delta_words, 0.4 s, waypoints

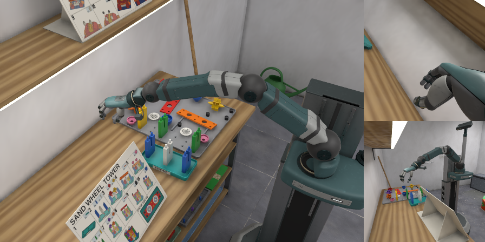R -254 1009 1156, -32 94 10, -92 -34 19, 32, tips 15 23 124, 21 70 126, 4 70 125. Base. Camera 1332, 2 66 75, 100 -3 0

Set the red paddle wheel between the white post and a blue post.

R right 0 tipaway 0t500500500i500500500m500500500 B388494566
